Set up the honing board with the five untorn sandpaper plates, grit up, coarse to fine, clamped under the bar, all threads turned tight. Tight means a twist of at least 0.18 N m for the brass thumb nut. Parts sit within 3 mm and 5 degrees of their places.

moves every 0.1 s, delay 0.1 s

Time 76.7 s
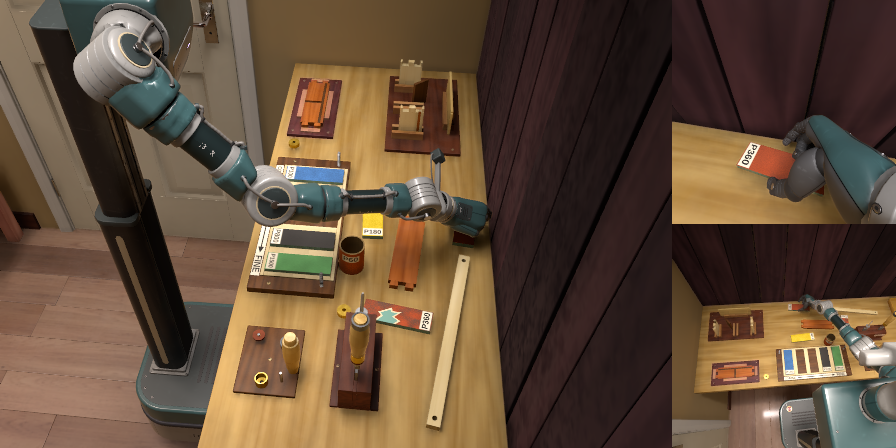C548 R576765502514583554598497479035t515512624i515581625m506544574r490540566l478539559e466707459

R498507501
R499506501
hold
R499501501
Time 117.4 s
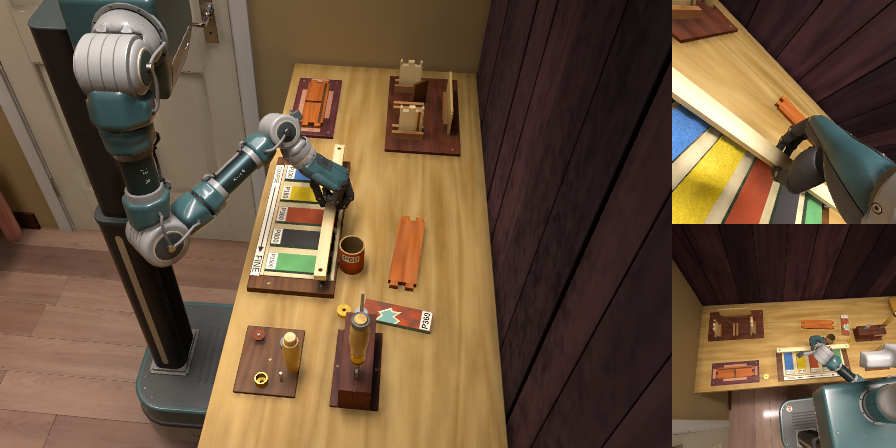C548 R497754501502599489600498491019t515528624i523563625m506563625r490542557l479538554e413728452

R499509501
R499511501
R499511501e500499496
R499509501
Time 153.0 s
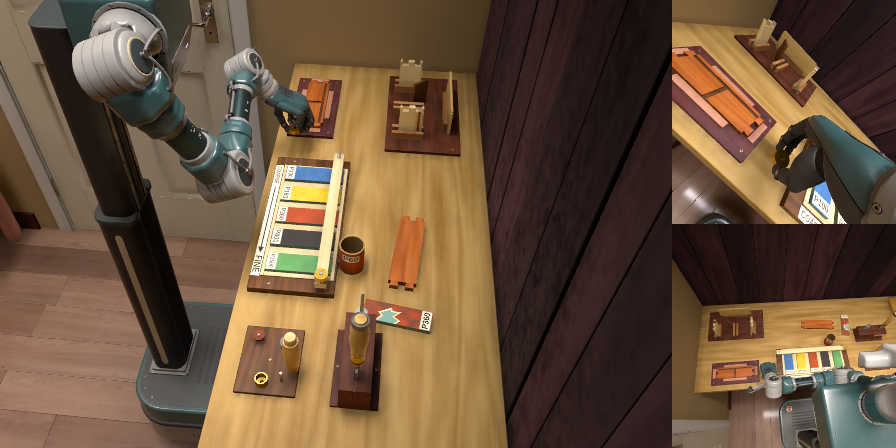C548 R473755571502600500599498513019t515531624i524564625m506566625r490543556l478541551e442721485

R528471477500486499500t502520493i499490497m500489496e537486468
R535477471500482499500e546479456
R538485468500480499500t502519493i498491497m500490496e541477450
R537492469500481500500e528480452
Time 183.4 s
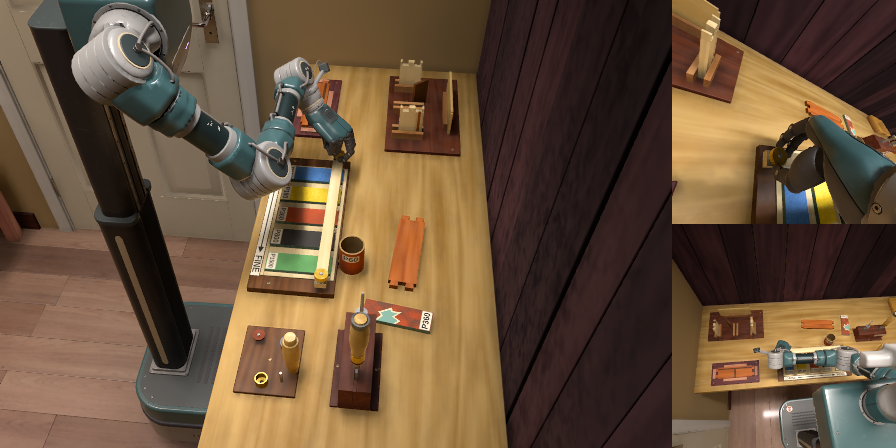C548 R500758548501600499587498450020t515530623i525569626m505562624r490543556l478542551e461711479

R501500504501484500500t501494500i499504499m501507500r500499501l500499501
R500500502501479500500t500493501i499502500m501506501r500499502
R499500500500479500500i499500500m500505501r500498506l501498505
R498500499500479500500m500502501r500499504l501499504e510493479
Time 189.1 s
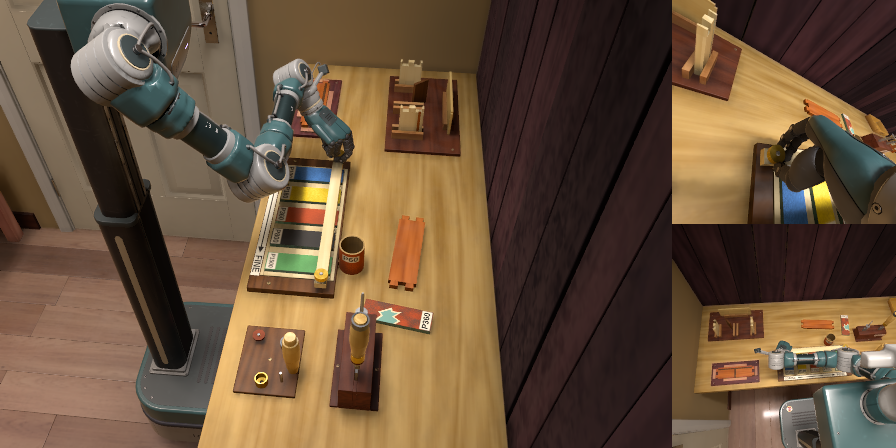C548 R499758547501600498586498450010t515535622i523568625m505554620r490543556l478542550e460712479

R503499508t500499500i499500500m501505502
R503499508t501499500i499501500m501505502
Rt502499500i500502500m501504501
R502495507t502499500i500502500m501504501e505496501
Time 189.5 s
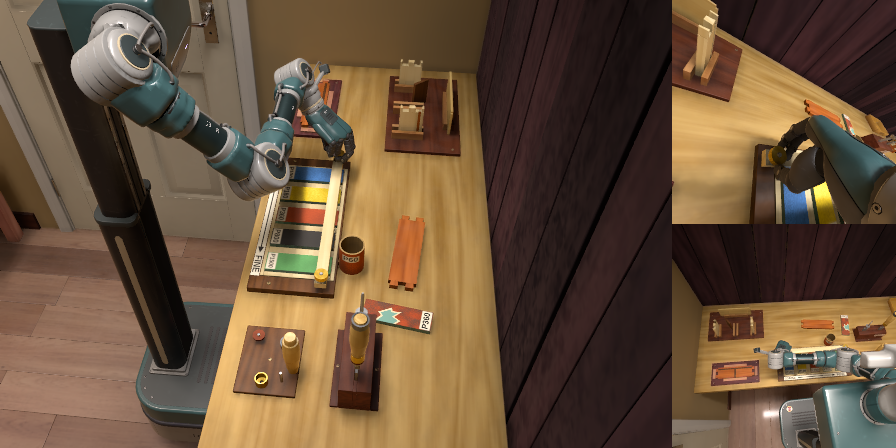C548 R500758547501600498586498450016t513532623i522570626m506557621r490543556l478542550e460712479

R502491507t502493500i500505500m501510502r500499501l500499501e507495500
R502484506501499499500t502487501i501509500m500516502r500499502l501497503e511491499
R501481505t501485501i502507500m500517502r500498506l500499504e514488499
R499485502t500492501i502502500m500510501r500499504l500499503e512490498
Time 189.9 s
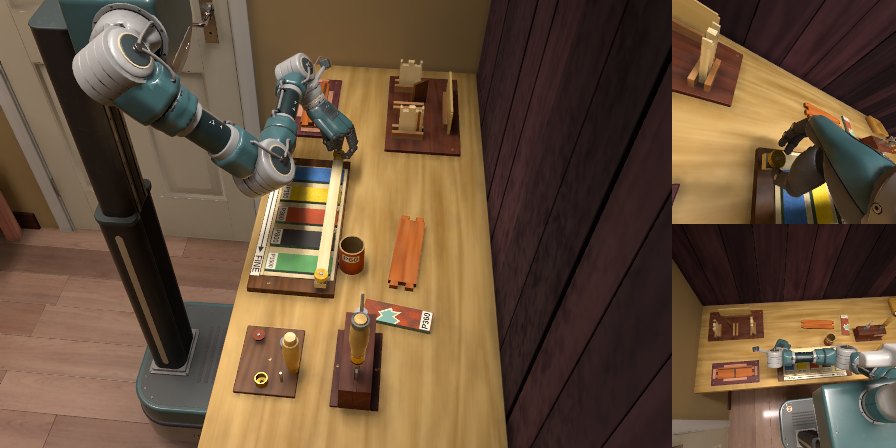C548 R500753549501600499587498450040t515520624i523578626m506574624r490542558l478540553e464709479

R498491500t500498501i501497500m500502501r500498506l500499506
R498495500m500497501r500499505l501499504
Rm500497500l501500504
hold
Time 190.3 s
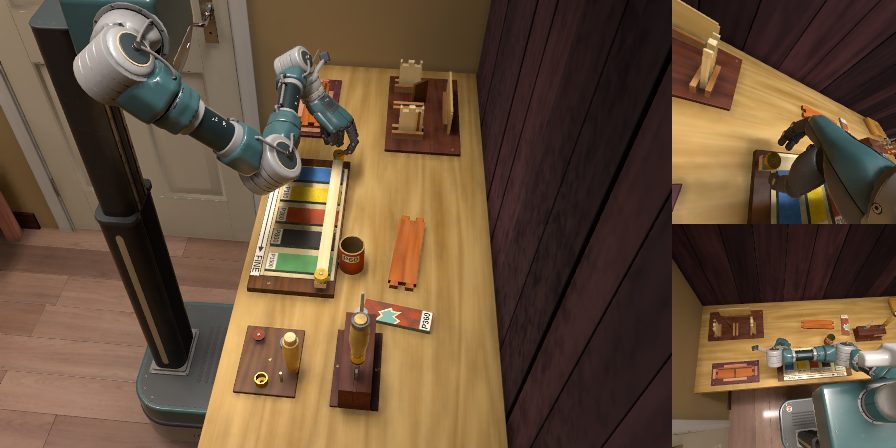C548 R500751549501600499587498450042t515518625i524576626m506576626r491540564l479539558e466708479

Rr500500501
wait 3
R499500500
hold
hold
R500500495500498500500
R502501488500496500500
R504501476500492500500
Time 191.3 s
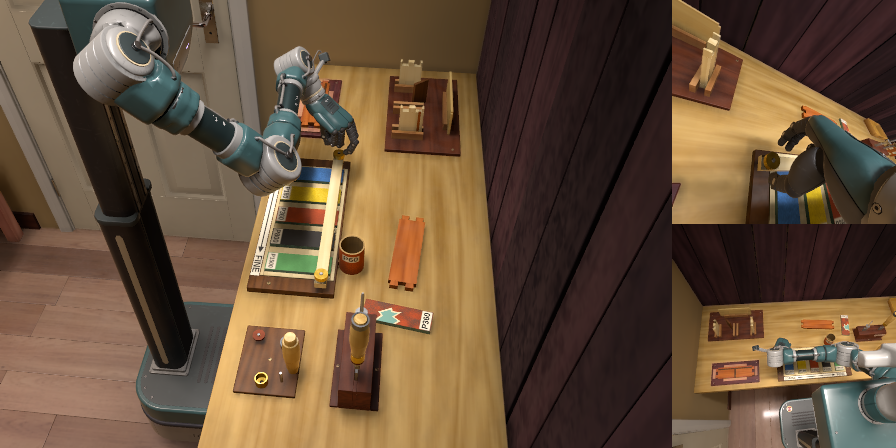C548 R501751547501600499588498453042t515518625i524575626m506575625r490540566l479539559e466708476

R503501466501489500500
R500498455501485500500e505493440
R496495449501482500500e502488431
R493493445500481500500e498483427
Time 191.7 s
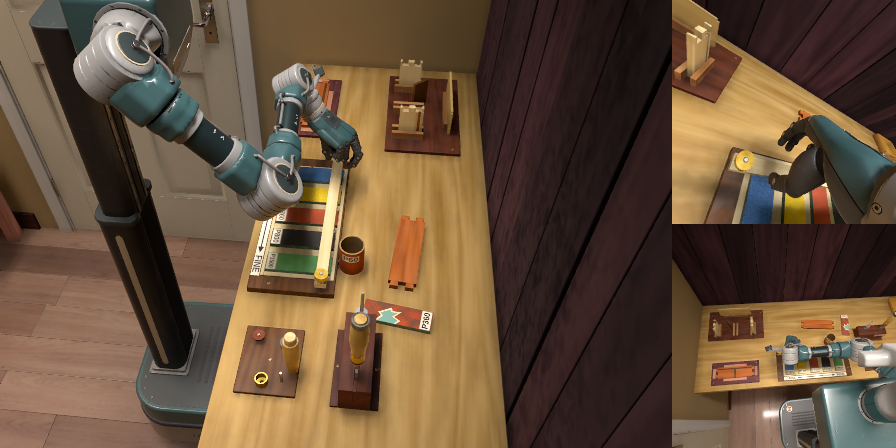C548 R501750531502600500596498471042t515518625i524575626m506575625r490540566l479539559e467705454

R489493446500481500500e491480427
R488492447500481500500e487475428
R488492447500481500500e481471430
R489493447500482500500e475467432
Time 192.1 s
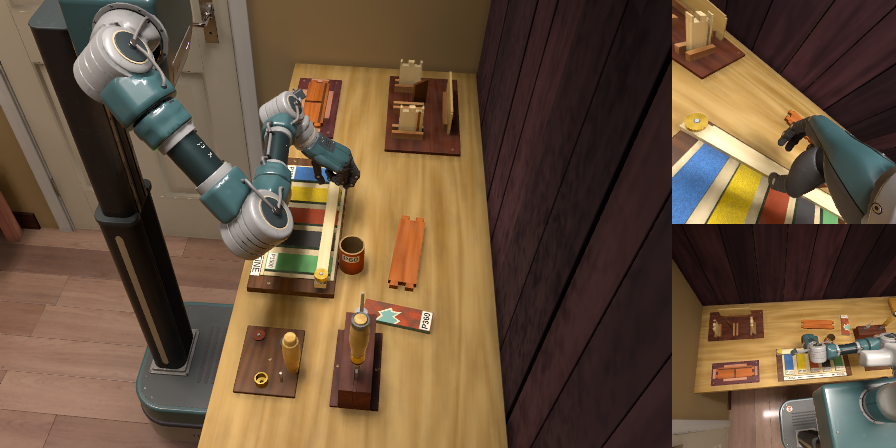C548 R497748508502600500600498497042t515518625i524575626m506575625r490540566l479539559e462696425

R488494447500482501500e469462435
R489496447500481501500e463458439
R490498446500481501500e458455444
R492499446500481500500e455454451
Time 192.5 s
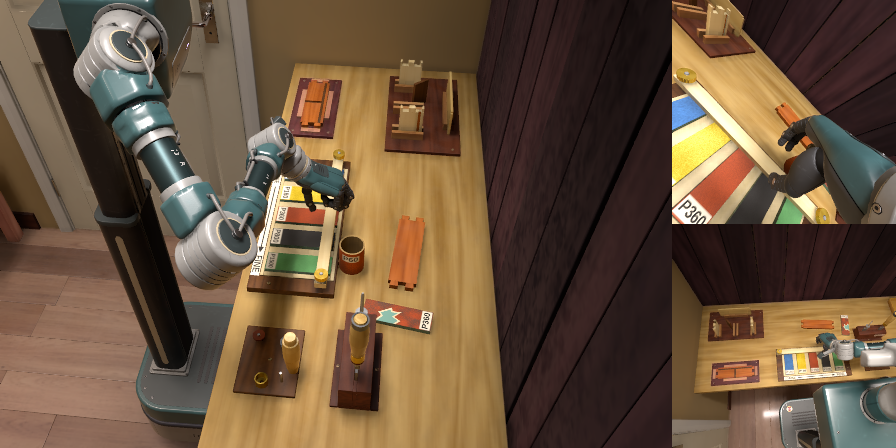C548 R493746489501600501598498520042t515518625i524575626m506575625r490540566l479539559e452685406

R493501446500481500500e455455460
R494505448500481500500e458458469
R495508451500483500500
R497512458500485500500
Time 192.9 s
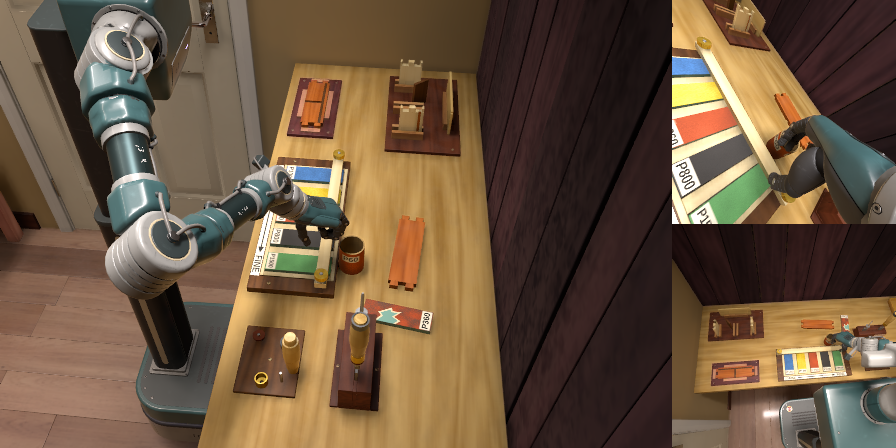C548 R491748465501600500588499548042t515518625i524575626m506575625r490540566l479539559e432664388

R499516466500488500500
R499519477500492500500
R499519487500495500500
R498515495
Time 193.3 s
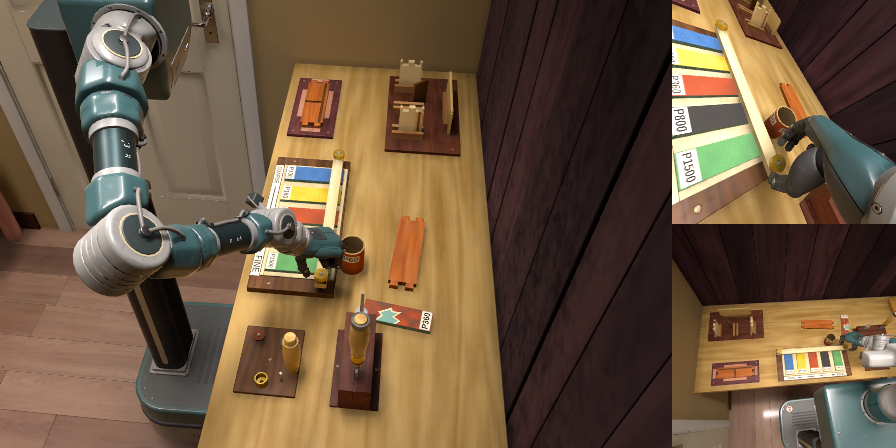C548 R491754455501600500581499558042t515518625i524575626m506575625r490540566l479539559e428660386

R499509499499499500500
R499504501
hold
hold
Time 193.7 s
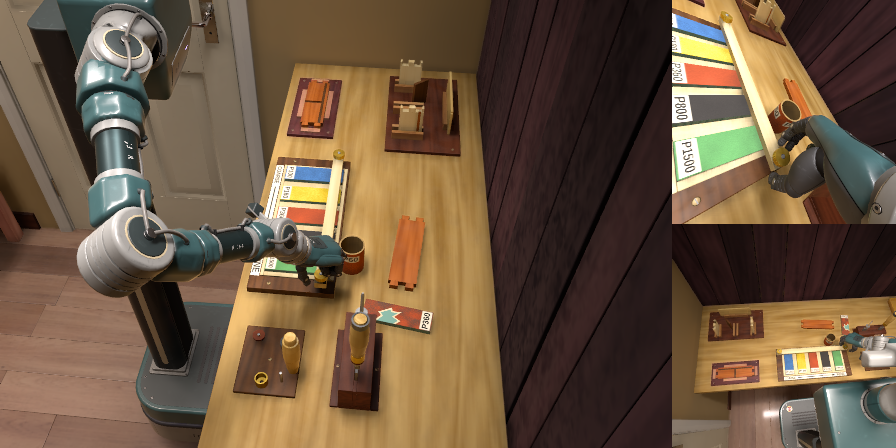C548 R491758454501600500580499559042t515518625i524575626m506575625r490540566l479539559e428662387

hold
hold
hold
R499499503
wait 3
R506500494501500499500t500505500i500495500m500496500
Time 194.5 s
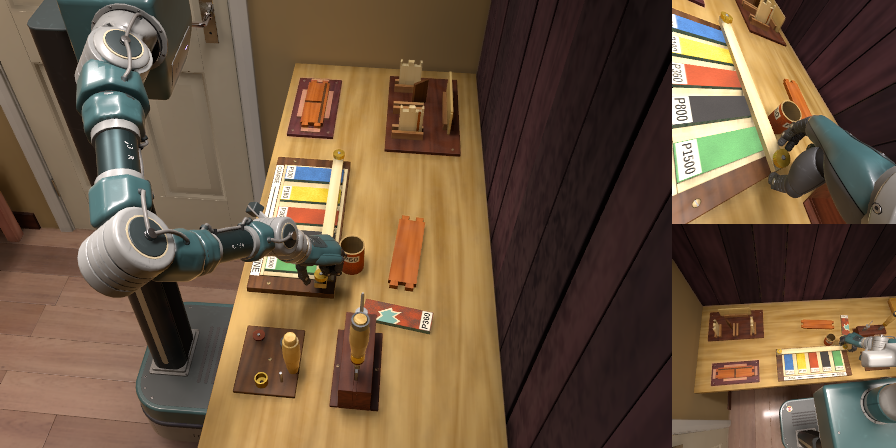C548 R491758454501600500581499559042t515518625i524575626m506575625r490540566l479539559e429662387

R513499489t500511498i500495499m500496499r500500499l500500499
R518499494t500502500i500498500m500499500r499500500l500499500
R515499507t500506499i500496500m500497500l500499500
R500500520t501515496i499491498m500492498r500500498l500500498
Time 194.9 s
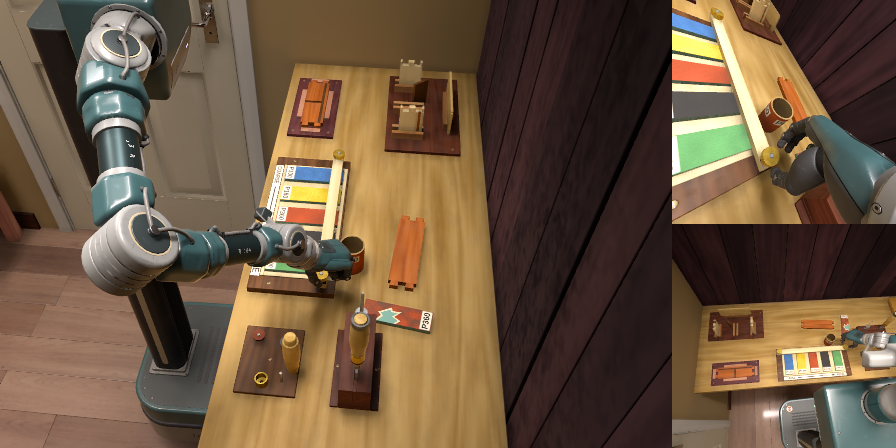C548 R497758452502600501580498559032t515524624i524571625m506571625r490540565l479539559e432661387

R484499525t500501500i500499500m500499500r500500501l500501500
R470499522t504499501m500502501r500500501
R466498515t512498502
R478498498t511503500
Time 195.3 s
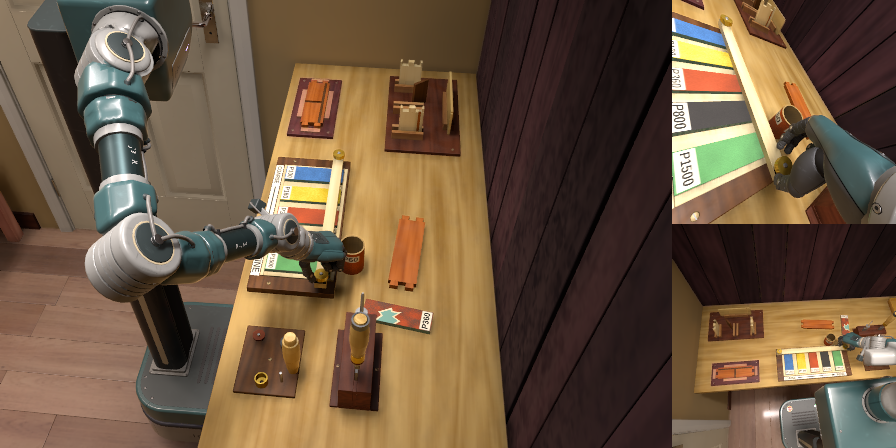C548 R490758458502600501580498559032t512522625i524569625m506570625r490540566l478539559e430664387

R496500482t502501500
R514501474t499501500
R525501474t498500500
R527501489m499492498e518495503
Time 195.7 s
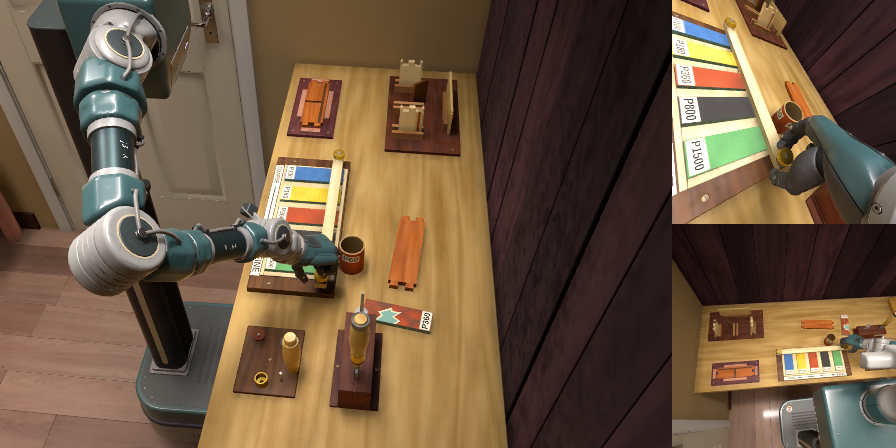C548 R491758452502600501580498560034t516524625i525573626m507573626r490540566l478539559e427661386

R522500508
R505498524m500499500
R486498527
R470499521m500501500
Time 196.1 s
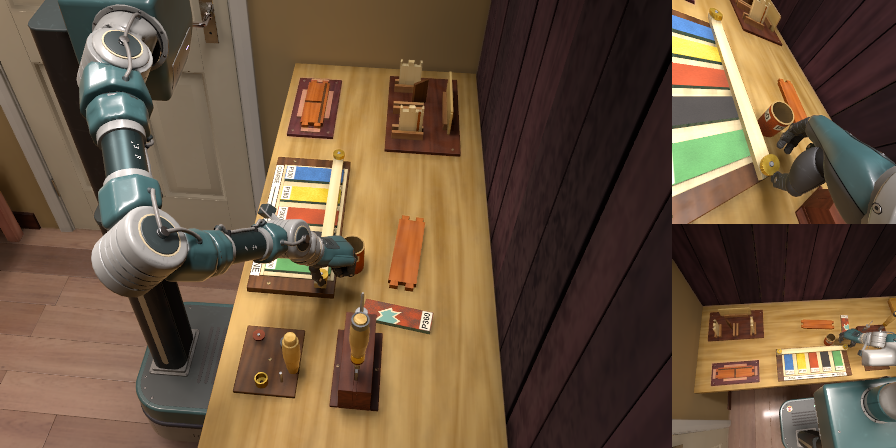C548 R496758455502600500581498559034t509521624i524570625m506569625r490540566l478539559e432662388

R465499513t510505500
R478499496
R496500482t501501500
R515501475
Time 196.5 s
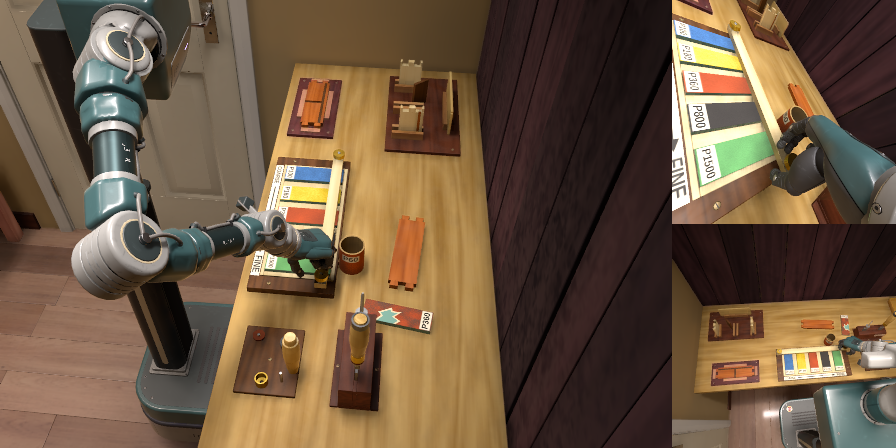C548 R486757457502600501580498559032t516524624i524570625m507571625r490540566l478539559e426663387

R524501474
R520501486m498492499
R509500503
R498499515m500499500
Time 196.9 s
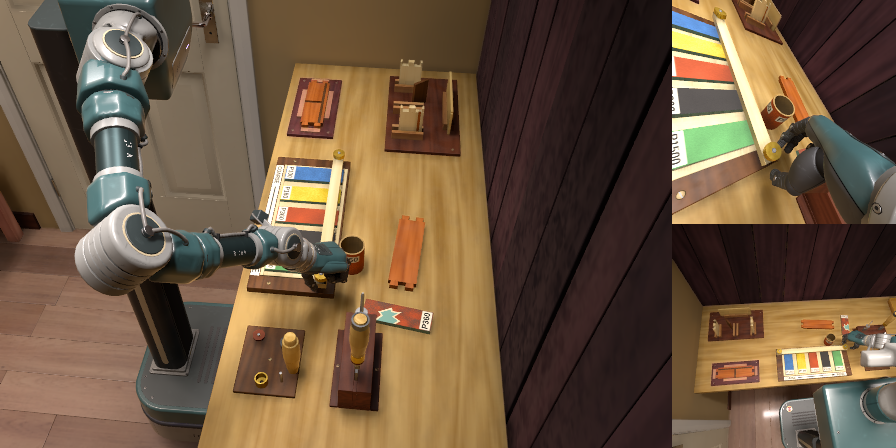C548 R494758450502600501580498559032t515523624i524571626m506570625r490540566l478539559e428660386

R492498515
R492499510m500501500
hold
hold
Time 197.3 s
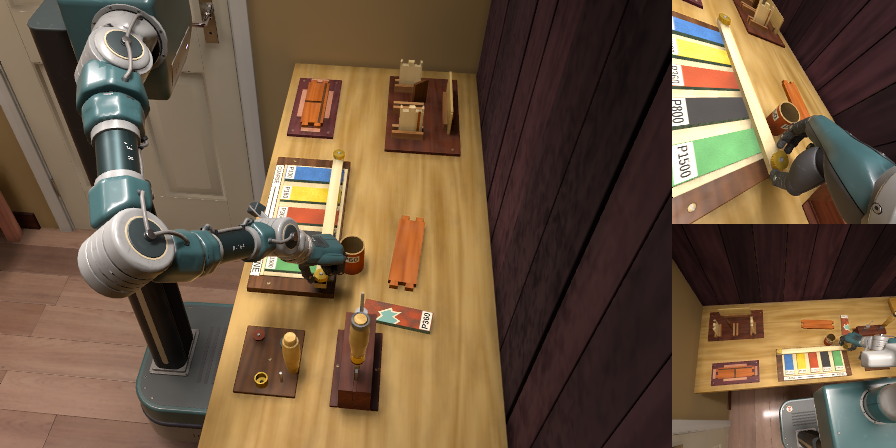C548 R492757455502600501581498559032t515523624i524570625m506570625r490540566l478539559e428662387

hold
hold
R498500501t500503500i500497500m500497500
R498501501t500505500i500495500m500492500
Rt500505500i500495500m500495500
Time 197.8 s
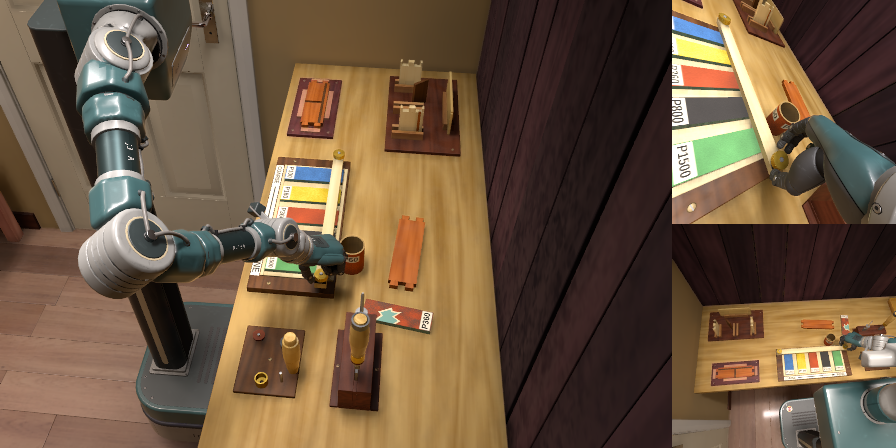C548 R492758454502600501581498559031t515524624i524569625m506570625r490540566l478539559e428663387

Rt500505500i500495500m500495500
R498500501t499500500i500495500m500500499
Rt500508498i499496499m500495498
Rt502524492i498490496m500488495r500500497l501500498
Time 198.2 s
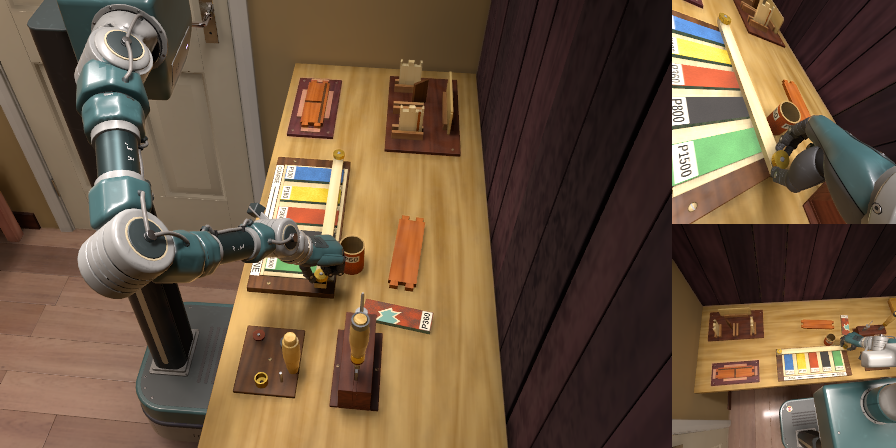C548 R491758454502600501581498559022t515527625i524563626m506565625r490540566l478539559e428663387

R499500501500501500500t504536484i497483493m499482492
R499500501500508500500t504537483i498482493m499481491r500500497l501500497
R499499501500515500500m499480491r500500497
R499499500500519500500t503533486i498484494m500482492l501500498
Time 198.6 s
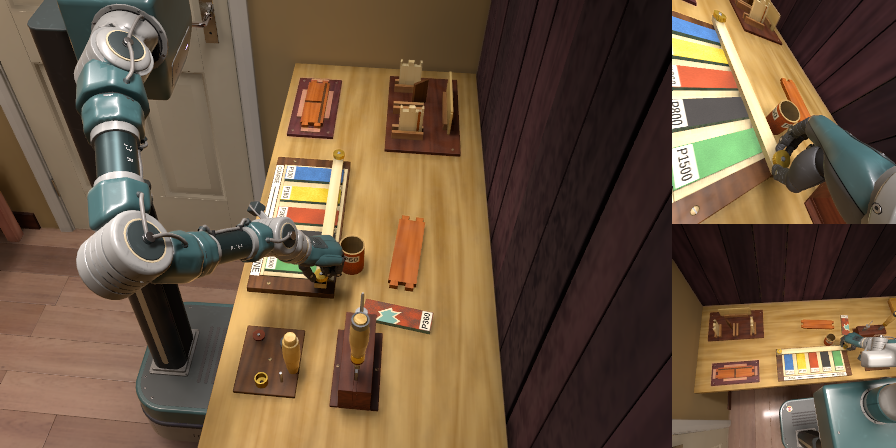C548 R491758455502600501584498554017t516531624i524562625m506564625r490540563l479540557e428663387

R499499500500520500500t503530487i497485494r500500497l500500498
R499499500500520500500t504531487l500500498
R499500500500521500500t505529488i497487495m498482492r500501497l500500498e501508503
R499500499499521500500t505527489i497488496m498483493r500501497l500501498
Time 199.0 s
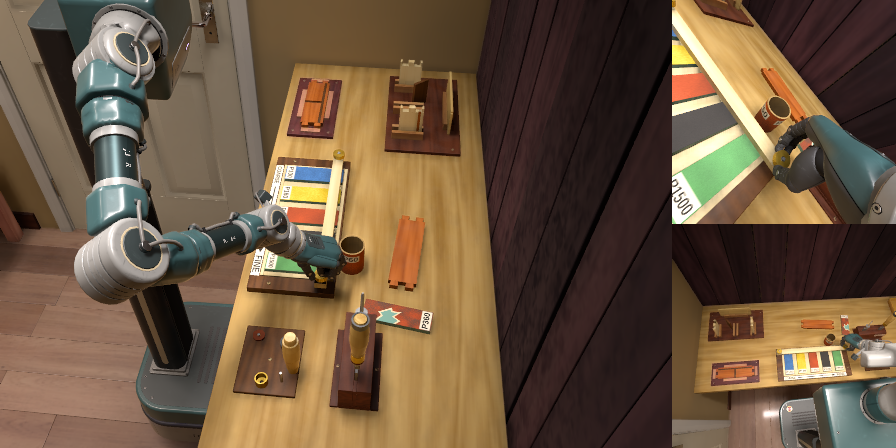C548 R491758455502600501597498525017t514530624i524561625m507565625r490540559l479540554e425669388

R499499499499520500500t505526490i497489496m499484493l500501498
R498499499499520500500t504525490r500501498l500501498
R498500499500521500500t504525491m500485494
R498500499500521500500t503524491r500501499l500501499
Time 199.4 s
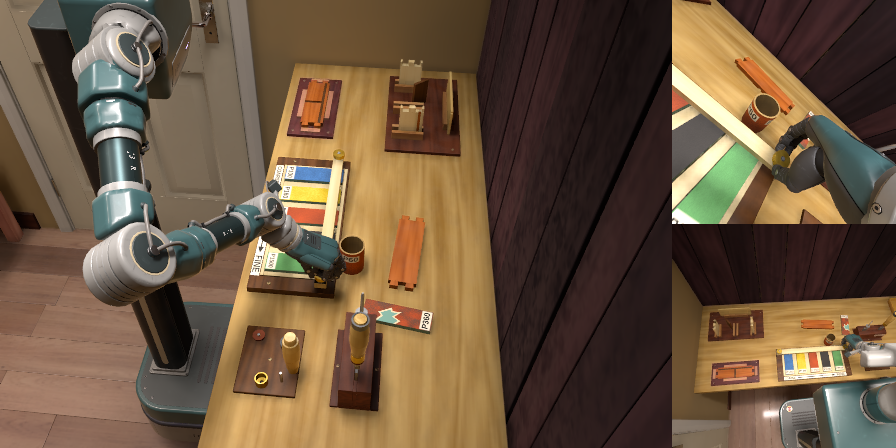C548 R492758455502600501600498498018t515530624i524562625m507565625r490541557l478541551e427673390

R497499499499520500500r499501499
R497500500499520500500r499502499
R497500499499520501500
R497500499500521501500t504525491m499484493e510512508
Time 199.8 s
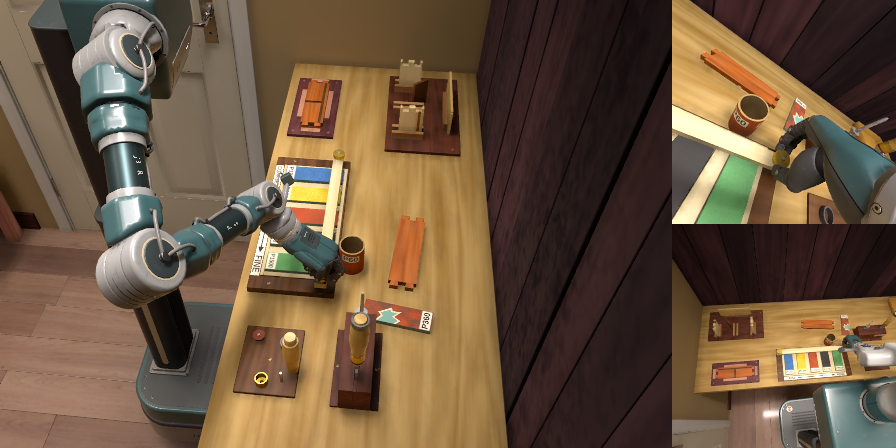C548 R492758455503600501596497474018t515531624i524563625m507565626r490543556l478542551e428678392

R496500500500521501500
R496499500499520501500
R496500500499520501500
R495500500499520501500
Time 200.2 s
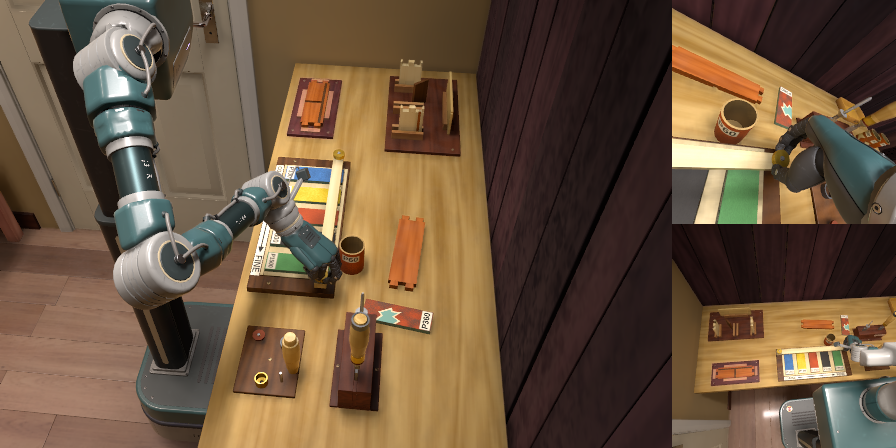C548 R492758455503600501585498448018t516531624i524563625m507565626r490543556l478542551e432683395

R495500500500521501500
R495500501500521501500
R495500501499519501500
R495500501499512501500
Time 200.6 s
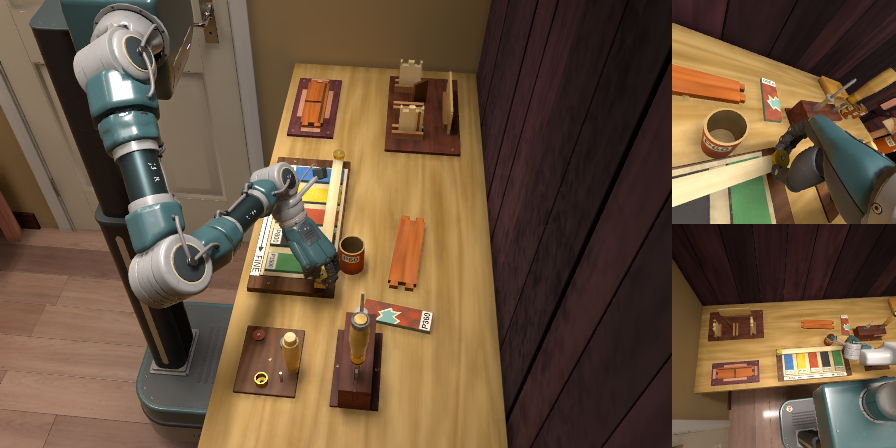C548 R492758455503600501568498426018t516531624i524563625m508565626r490543556l478542551e435689400

hold
hold
Rt502518494i498490497m498487495
R497500501t500506498i499497499m499496498
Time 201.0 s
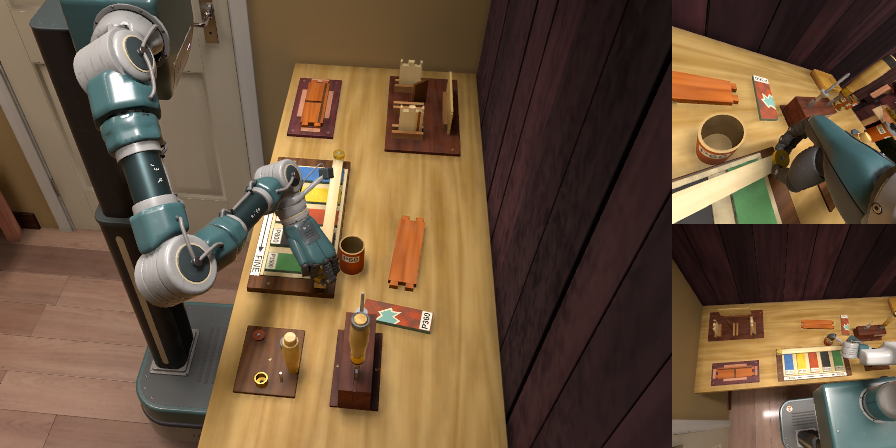C548 R492758455503600500562498422018t516531624i524563625m508565626r490543556l478542551e436692402

R498500501t499500500i500501500m500501500
R499500501500499501500t500499500m501501500
R499500502500493501500t500498500i500501500m501502500e501492495
R499500502500485501500t500498500i500501500m500502500
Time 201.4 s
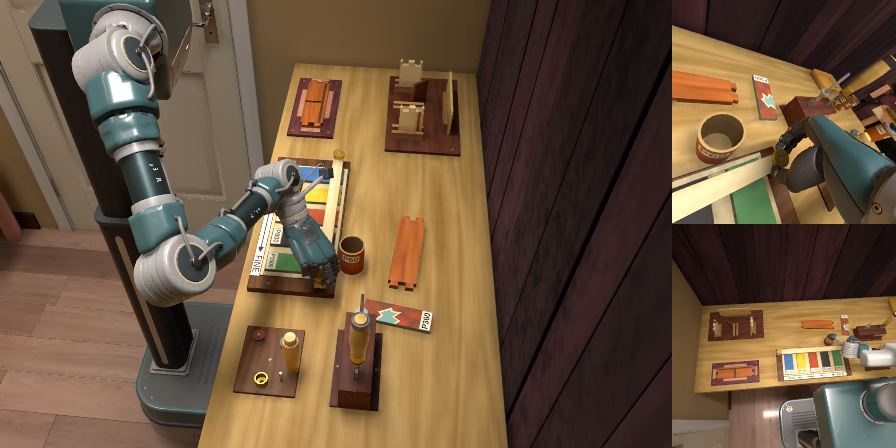C548 R492758455502600500563498422022t516529624i524566626m508567626r490543556l478542551e436692402

R499500501500480501500t499494500i500505500m500505500r500499501l500499501
R498500501500480500500i499506500m499504500r500499502
R499499501500480500500i499504500m499502500r500498506l501498505
R499499501500480500500r500499504l501499503
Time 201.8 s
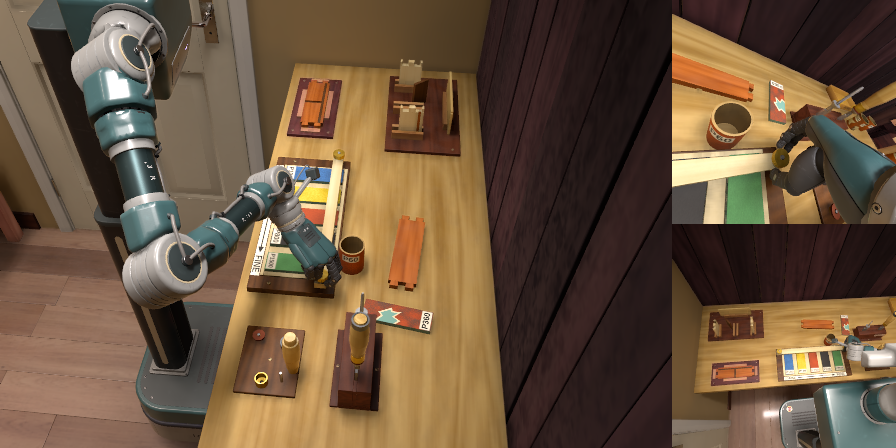C548 R491758455502600500580498441033t515523624i524571626m507572626r490542557l478541552e434687398

R499499501500480500500i500499500m499499500r501497504l501499503
R499499501500480499500r500499505l501498503
R499499501500480500500
R499500501500480500500r500501503l500500502e494481489
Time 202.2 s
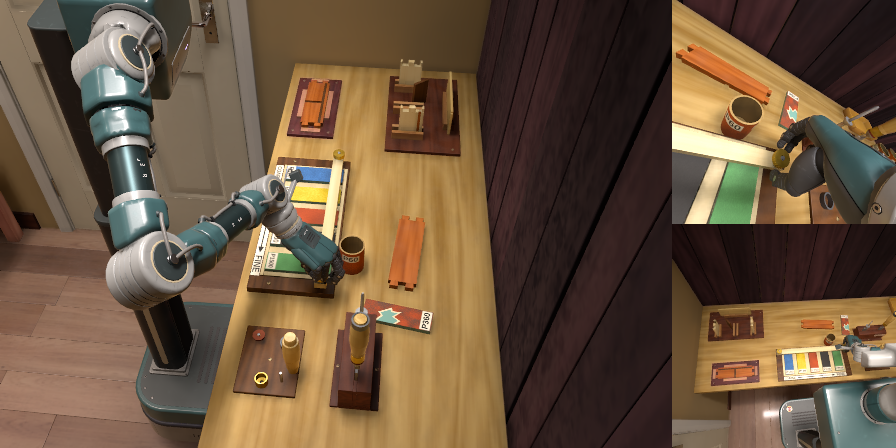C548 R491758455502600500594498466033t515523624i524571626m506571626r490539564l479538557e431681394

R499499501500480500500
R499499501500480500500l500501501
R499500500500480500500l501500501
R499500500501480500500l501500501
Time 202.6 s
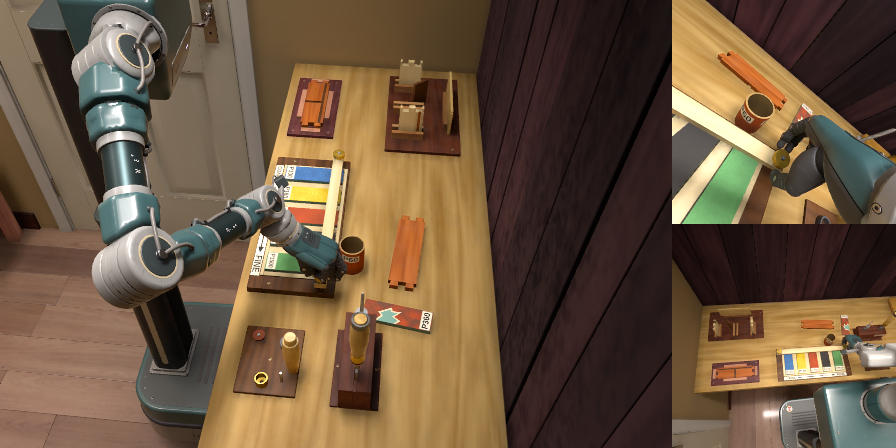C548 R491758455502600500600498493033t515523624i524571626m506571626r490540566l478539558e428675391

R499500501501480500500l500500501
R499499501500480500500
R500499501500480499500
R499499500500481499500
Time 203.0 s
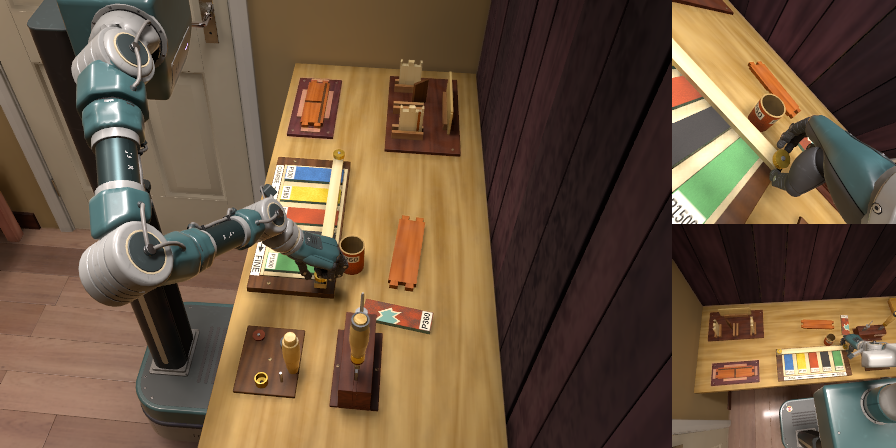C548 R491758455502600500598498521033t515523624i524571626m506571626r490540566l478539559e426670388

R499500500500481500500
R499499501500480500500
R500499501500480500500
R499499501500481500500
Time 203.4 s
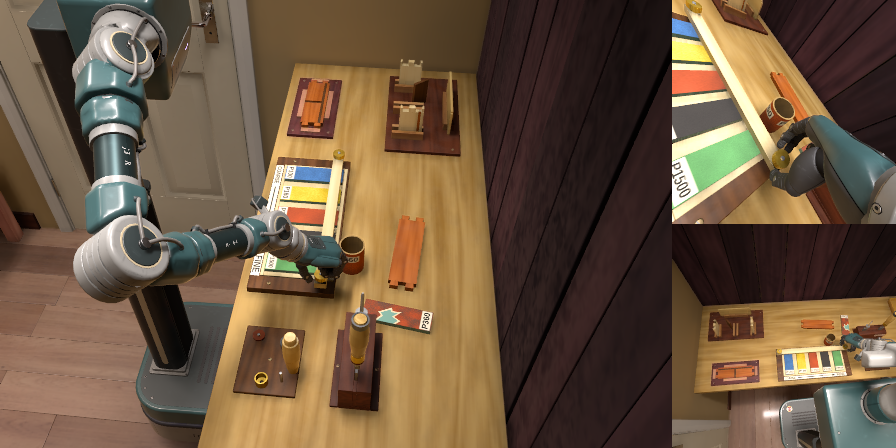C548 R491758454502600501588497547033t515523624i524571626m506571626r490540566l478539559e426666387

R499500501500488500500
hold
hold
hold
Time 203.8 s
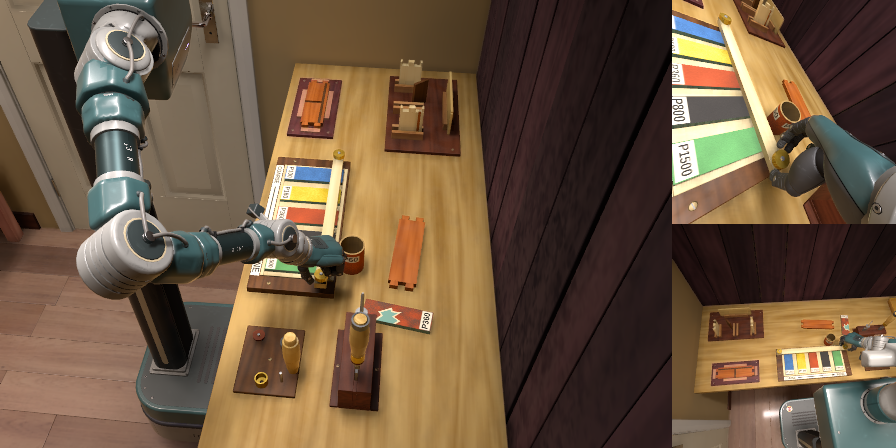C548 R491758454502600501581497559033t515523624i524571626m506571626r490540566l478539559e428663387

Rt500505500i500494500m500494500
Rt500511500
Ri500494499m500494499
Rt500504500i500494500m500499499
Rt500506498i499495499m500494498
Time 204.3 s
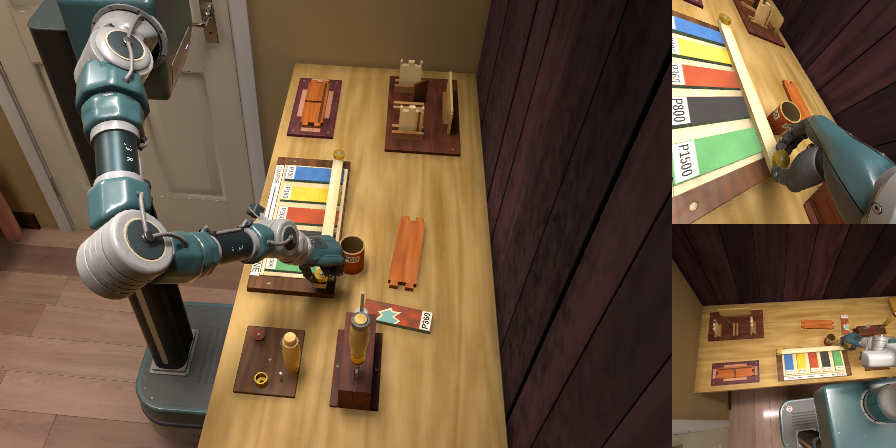C548 R491758454502600501581498559022t515529625i524565626m506566626r490540566l478539559e428663387

Rt502522492i498489496m500487495r500500498l501501498
Rt504535484i497483493m499481492r500500497
Rl501501497
Rt504534484i498483494m499481492r500500497
Rr500500497l500500498
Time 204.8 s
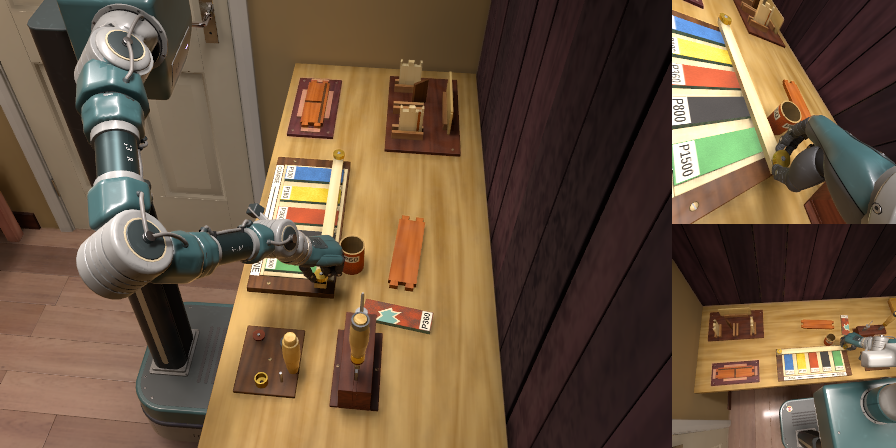C548 R491758454502600501581498559017t516531624i524563625m505565625r490540563l479540557e428663387

Rt503532486r500500497l500500498
Rt502530487i497485494m500483492r500500497l500500498
Rt502528488i497487495m500484493l500501498
Rt502526490i497488496m500485494r500501497l500501498
